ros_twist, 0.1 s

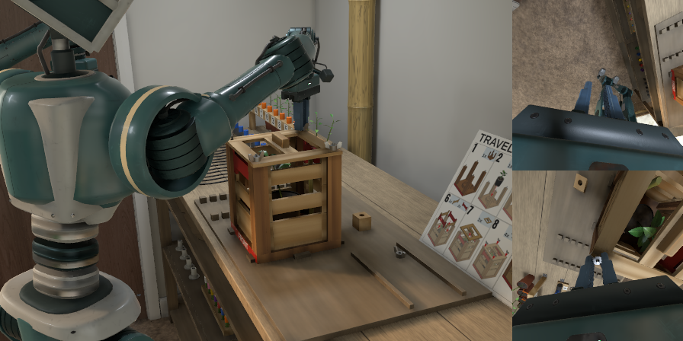R 614 -106 268, 0 1 -100, -100 -3 0, 15. L 315 380 328, 0 -1 -100, 30 -96 0, 22. Base. Camera -555 -861 638, 75 58 -33, 60 -80 -4

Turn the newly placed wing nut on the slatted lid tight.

right_twist: {linear: {x: 0.001, y: -0.001, z: 0.080}, angular: {x: 0.03, y: 0.05, z: 0.07}}
right_gripper: {position: 0.030}
left_twist: {linear: {x: 0.000, y: 0.000, z: 0.000}, angular: {x: 0.00, y: 0.00, z: 0.00}}
left_gripper: {position: 0.022}
cmd_vel: {linear: {x: 0.000, y: 0.000}, angular: {z: 0.00}}
